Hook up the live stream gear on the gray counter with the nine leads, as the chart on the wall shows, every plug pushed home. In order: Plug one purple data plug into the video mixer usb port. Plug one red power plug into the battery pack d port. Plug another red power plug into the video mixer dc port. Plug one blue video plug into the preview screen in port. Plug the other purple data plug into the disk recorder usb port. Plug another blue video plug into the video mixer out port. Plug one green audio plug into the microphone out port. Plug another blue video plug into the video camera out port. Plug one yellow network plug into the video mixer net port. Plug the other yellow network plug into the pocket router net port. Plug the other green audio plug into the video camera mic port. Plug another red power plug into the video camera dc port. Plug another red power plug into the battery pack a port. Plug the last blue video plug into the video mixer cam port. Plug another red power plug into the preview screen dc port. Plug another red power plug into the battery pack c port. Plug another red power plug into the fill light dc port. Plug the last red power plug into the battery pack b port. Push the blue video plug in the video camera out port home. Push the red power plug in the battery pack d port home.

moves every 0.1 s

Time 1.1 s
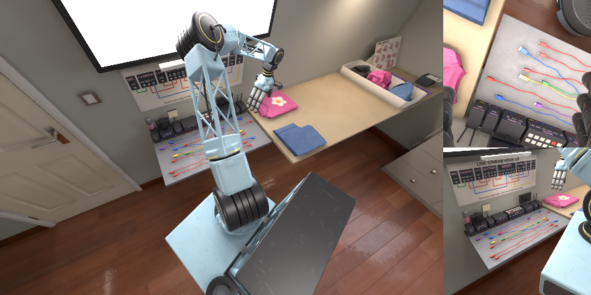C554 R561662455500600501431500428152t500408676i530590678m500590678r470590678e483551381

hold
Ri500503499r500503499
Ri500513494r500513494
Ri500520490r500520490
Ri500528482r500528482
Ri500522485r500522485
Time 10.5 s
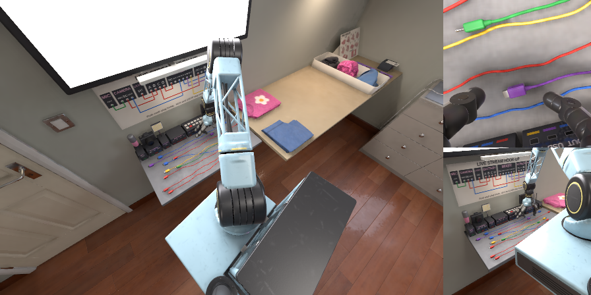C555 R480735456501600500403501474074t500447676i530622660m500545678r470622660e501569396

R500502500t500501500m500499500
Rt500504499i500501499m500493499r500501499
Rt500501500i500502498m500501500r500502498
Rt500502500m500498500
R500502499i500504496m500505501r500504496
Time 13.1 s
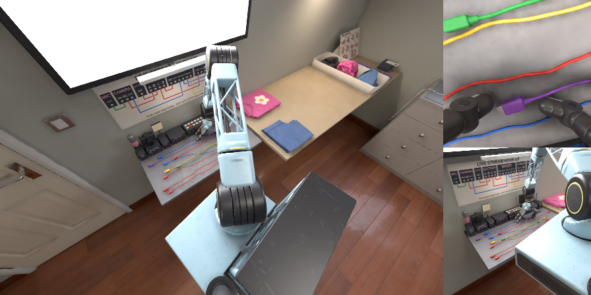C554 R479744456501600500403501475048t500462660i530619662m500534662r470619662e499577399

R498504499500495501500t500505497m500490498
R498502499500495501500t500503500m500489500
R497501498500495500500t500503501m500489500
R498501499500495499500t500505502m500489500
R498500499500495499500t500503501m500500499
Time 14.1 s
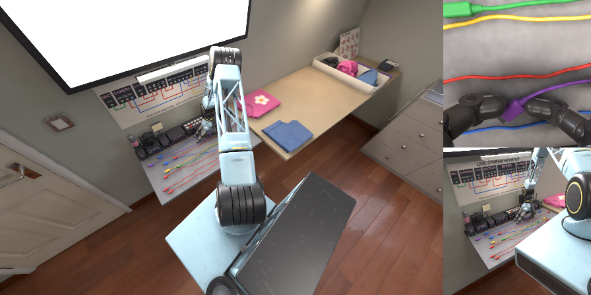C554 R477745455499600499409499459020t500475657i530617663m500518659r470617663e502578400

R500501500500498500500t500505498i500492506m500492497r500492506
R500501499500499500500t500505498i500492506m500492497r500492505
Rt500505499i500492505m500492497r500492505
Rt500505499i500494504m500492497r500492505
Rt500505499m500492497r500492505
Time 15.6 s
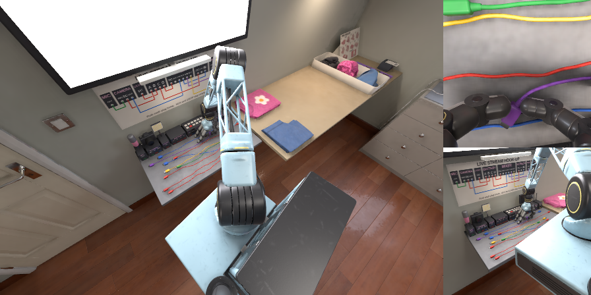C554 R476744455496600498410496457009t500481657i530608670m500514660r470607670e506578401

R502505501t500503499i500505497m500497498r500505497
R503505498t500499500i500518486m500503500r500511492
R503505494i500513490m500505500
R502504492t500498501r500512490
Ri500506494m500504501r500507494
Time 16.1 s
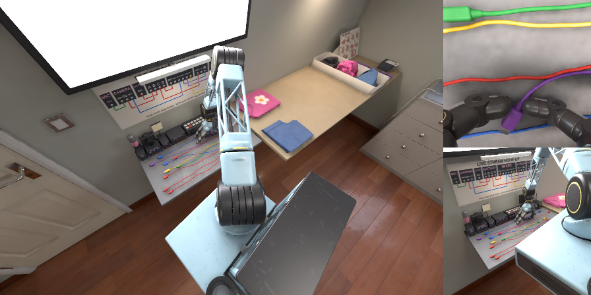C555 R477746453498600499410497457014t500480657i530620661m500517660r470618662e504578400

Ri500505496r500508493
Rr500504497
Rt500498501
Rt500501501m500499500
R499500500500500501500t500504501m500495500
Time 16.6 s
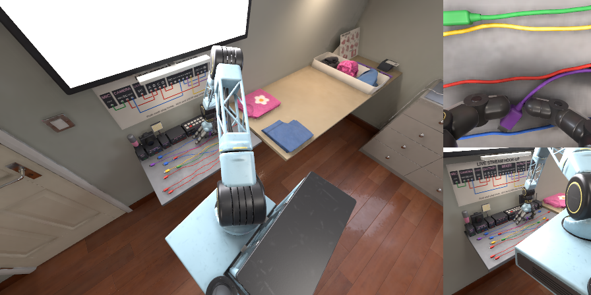C554 R477746453499600499410498457016t500480657i530625657m500519660r470625656e503578400

R498500500499500502500
R498500500499500502500t500504500m500495500
Rt500498500m500495500
Rt500501499i500499501m500496498
R500501501t500505497i500496503m500490494r500496503
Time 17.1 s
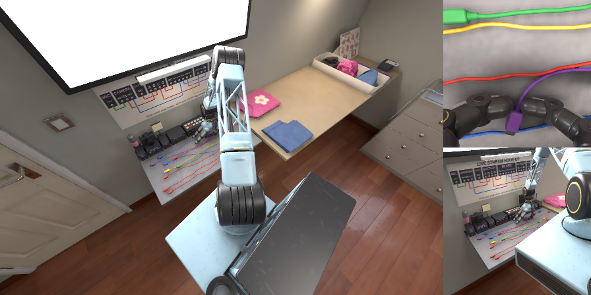C554 R476745453497600498410496457008t500482658i530625657m500514661r470625657e505578400

Rt500510495i500493506m500485491r500492506
R500500502t500510495i500493506m500485491r500492507
Rt500506498i500492506m500492497r500492506
R500500501t500503500i500492506m500497500r500492506
R500500501t500501500i500492506m500499501r500492506
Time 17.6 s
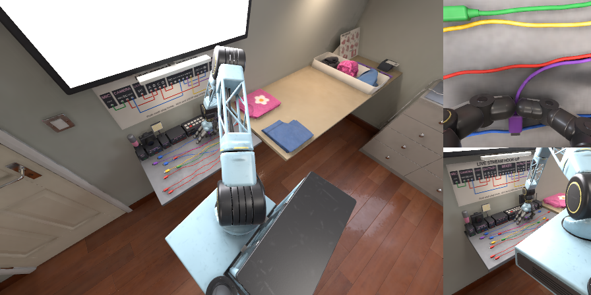C554 R476746454496600498410496457000t500486657i530615665m500509658r470614665e505578400

R500500501t500502500i500492505m500498500r500493505
R500500501500500500500t500503499i500496503m500497499r500495503
Ri500499500r500500499
Rr500501499
Ri500501499
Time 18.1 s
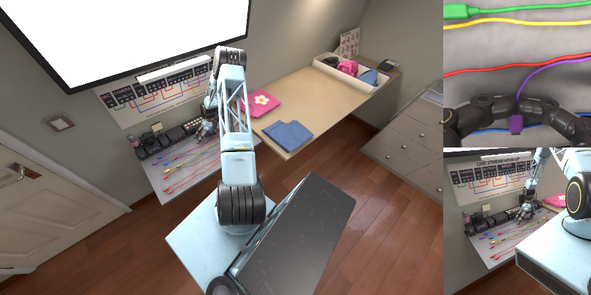C554 R476745454496600498410495457000t500486657i530612667m500509659r470612666e506579401

R500501500
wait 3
Ri500501500
Ri500501499r500501499
Ri500501499
R500501500i500502498
Ri500501499r500501499
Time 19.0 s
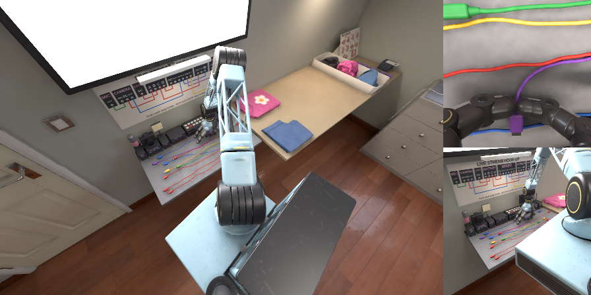C554 R476745454496600498410496457000t500486657i530614665m500509659r470614665e506579401

R500494499500498500500
R500482497501494500500
R499474497503489500500
R495476499504484501500r500500501
R492490503503485501500
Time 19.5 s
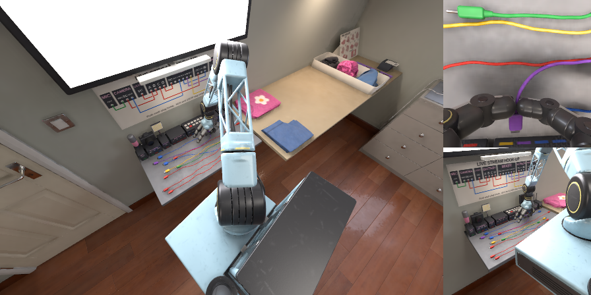C554 R475737453496600501417497445000t500486657i530614665m500509659r470615665e507571398

R490505509502490501500r500499501
R490510510501495500500r500502498
R494507506r500504497
Ri500499501r500500499
Ri500497502r500497502
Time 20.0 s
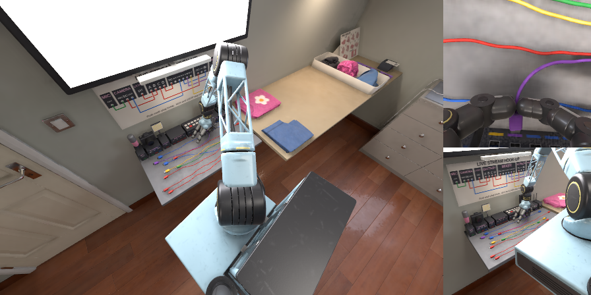C554 R472740456495600502422498437000t500486657i530614665m500509659r470617663e507575399

Ri500496503r500497502
Ri500496503r500494504
Ri500497502
R500499500i500497502
hold
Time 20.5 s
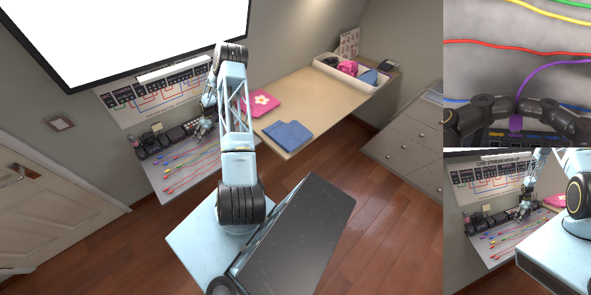C554 R472739456495600502422498437000t500486657i530609669m500509659r470609669e507574399

R500499499
R500499499r500499501
hold
hold
R494500507498500503500
R489500513496500505500
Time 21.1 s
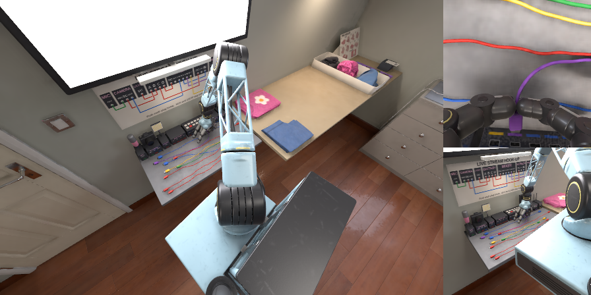C554 R471739457494600502422497437000t500486657i530608669m500509659r470608669e508575399

R489500514
R491500510498500502500
R494499504
hold
Ri500501500r500500499
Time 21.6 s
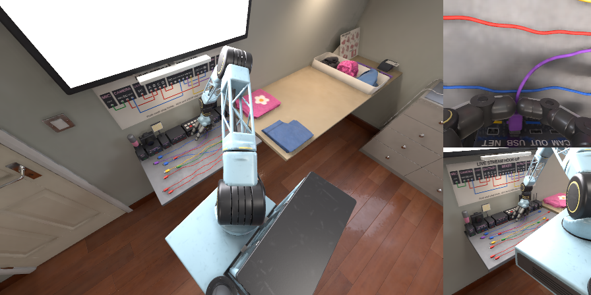C554 R468739461491600498422491437000t500486657i530608669m500509659r470608670e511580401

Ri500502499r500502499
Ri500502498r500503498
Ri500503498r500504498
R498499502501500500500i500504497r500503498
R495499504r500503498
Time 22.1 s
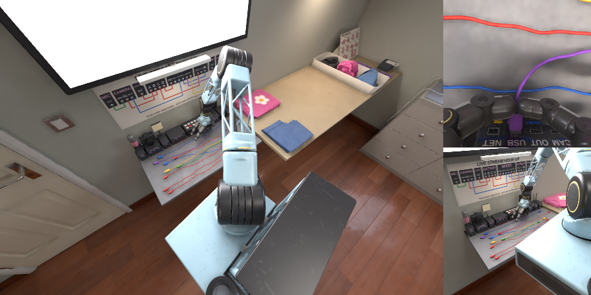C554 R468739461490600498422492437000t500486657i530612667m500509659r470612667e511580401

R493499505i500502498r500502498
R493499505
R493498505
R493498506501499500500
R492499507
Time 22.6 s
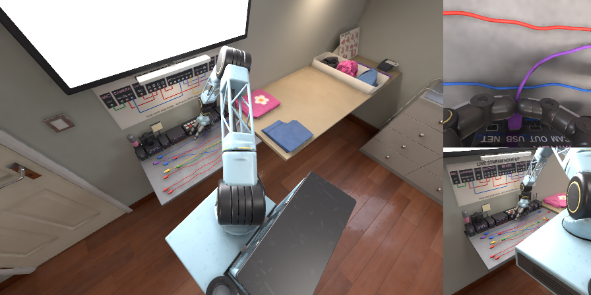C554 R466739462490600499422492437000t500486657i530614665m500509659r470614665e510580402

R492500508
hold
R494499507
hold
R493499507
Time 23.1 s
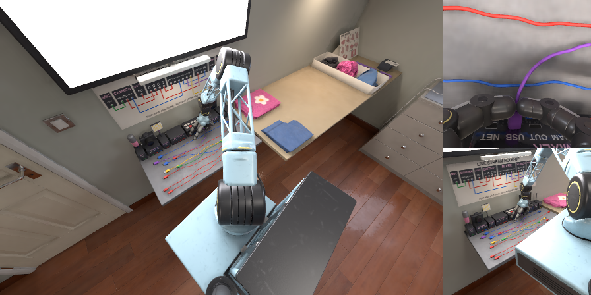C554 R466739463490600499422492437000t500486657i530614665m500509659r470614665e510581402

hold
hold
R496498504
R499498501
R500498499
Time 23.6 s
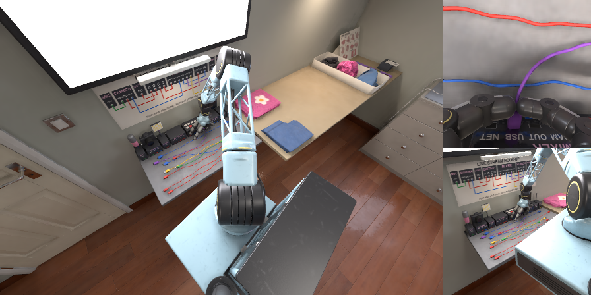C554 R466739462490600499422492437000t500486657i530614665m500509659r470614665e510580401

R501498498
Ri500501500r500501500
Rt500504498m500497498
R501500500500500500500i500499501m500496498r500499501
Ri500497502m500495498r500499500
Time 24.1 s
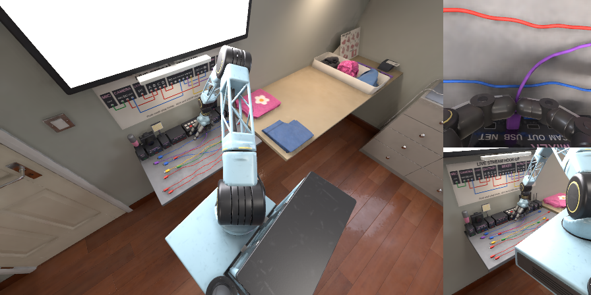C554 R467739461490600499423492437000t500486658i530615665m500509659r470615665e510579401

Rt500505497m500494497
Ri500495503m500493496r500496503
Ri500494504m500494497r500493505
R500499499t500502498i500499501m500497498r500497502
Rt500498500i500509493m500503500r500508494
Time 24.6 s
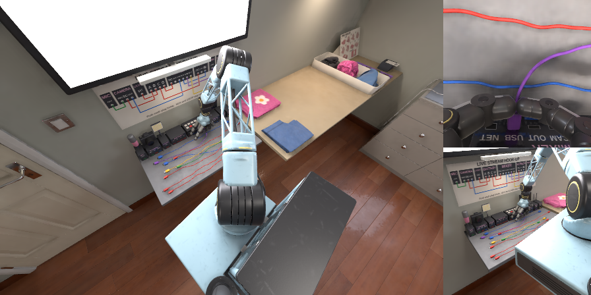C554 R467739461490600499423492437000t500487658i530609669m500509659r470609669e511579401

Rt500494500i500515489m500508501r500514489
Ri500514489m500509501r500514489
Rm500506501
hold
hold
hold
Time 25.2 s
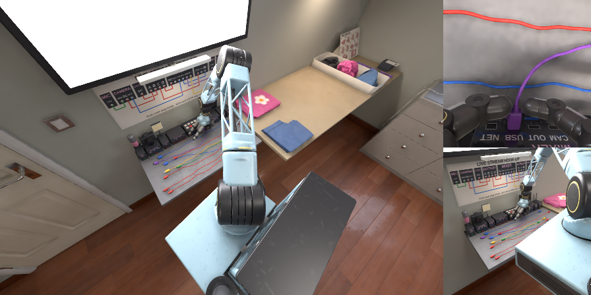C554 R467738461490600499423492437012t500481657i530624658m500517660r470624657e511579401

hold
R501498499
R501494498
R502488497
R503483495
R504481494
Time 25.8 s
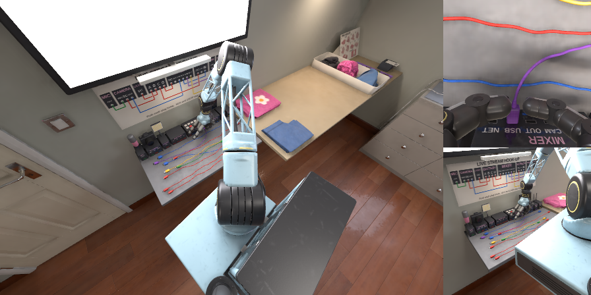C555 R468733460490600500423492437012t500481657i530624658m500517660r470624657e512575399

R503486496
hold
hold
hold
hold
